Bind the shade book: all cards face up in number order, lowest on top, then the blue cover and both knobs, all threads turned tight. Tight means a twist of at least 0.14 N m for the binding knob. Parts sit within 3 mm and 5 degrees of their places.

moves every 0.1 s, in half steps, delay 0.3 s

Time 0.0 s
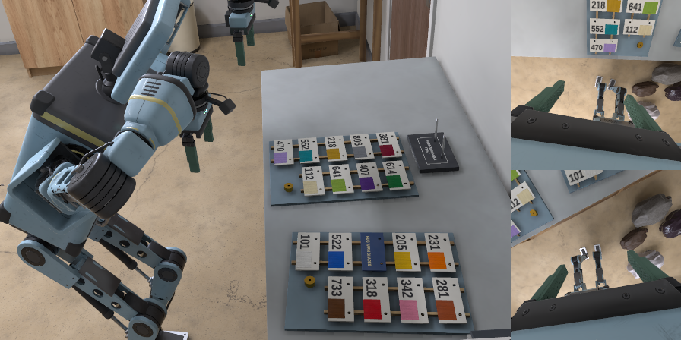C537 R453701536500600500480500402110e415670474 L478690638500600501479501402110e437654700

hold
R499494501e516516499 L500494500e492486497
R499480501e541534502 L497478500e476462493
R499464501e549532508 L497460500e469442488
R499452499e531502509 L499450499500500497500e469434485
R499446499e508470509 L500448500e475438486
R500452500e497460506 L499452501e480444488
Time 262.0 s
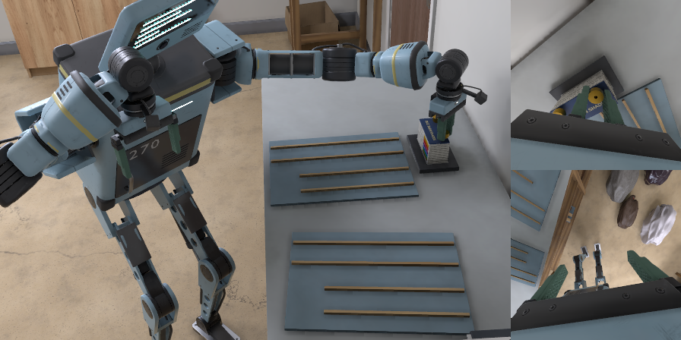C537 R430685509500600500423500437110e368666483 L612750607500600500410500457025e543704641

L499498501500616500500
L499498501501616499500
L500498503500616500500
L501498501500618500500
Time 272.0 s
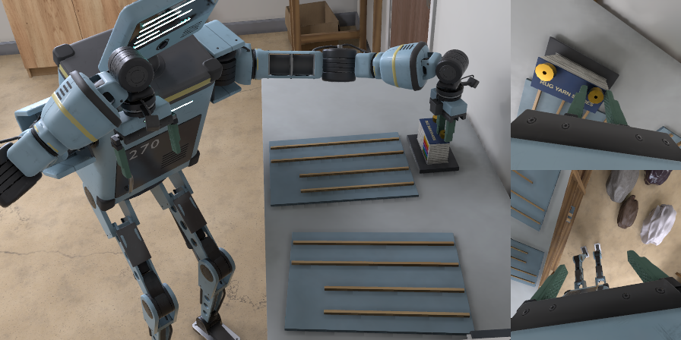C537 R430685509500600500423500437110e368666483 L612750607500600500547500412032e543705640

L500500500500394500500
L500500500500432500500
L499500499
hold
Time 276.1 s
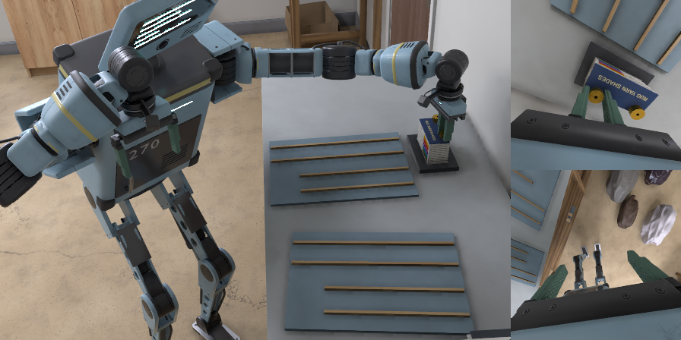C537 R430685509500600500423500437110e368666483 L612750607500600500478500598025e543703642

L500500500500502500500
L500500500500512500500
L500500500500522500500
L500498500500526500500
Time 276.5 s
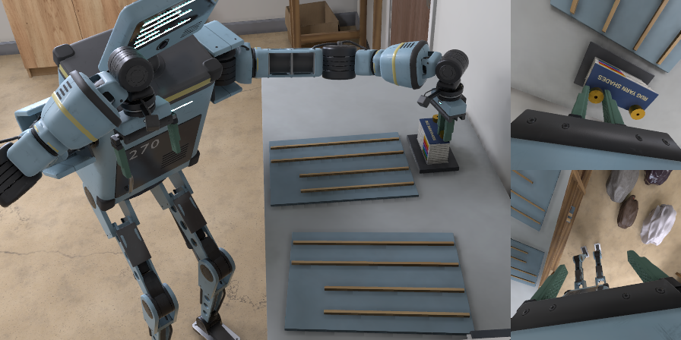C537 R430685509500600500423500437110e368666483 L612750607500600500479500598024e543703642

L500498500500524500500
L500498500500516500500
hold
hold
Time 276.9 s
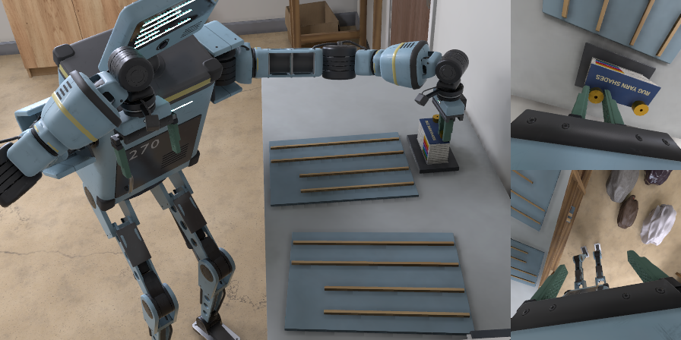C537 R430685509500600500423500437110e368666483 L612750607500600500494500600024e543703642

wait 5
L499498501500508500500
L499498501500512500500
L499498501500510500500
hold
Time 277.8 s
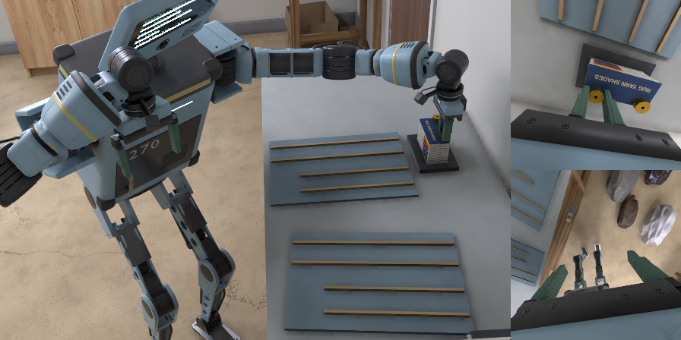C537 R430685509500600500423500437110e368666483 L612750607500600500497500600024e543703642

hold
L500498500500502500526
hold
hold
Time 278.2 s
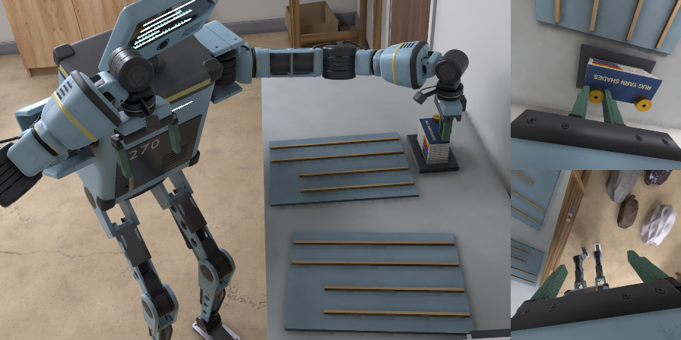C537 R430685509500600500423500437110e368666483 L612750607500600500502500600024e543703642

hold
L500496500
L499472501
L496446501
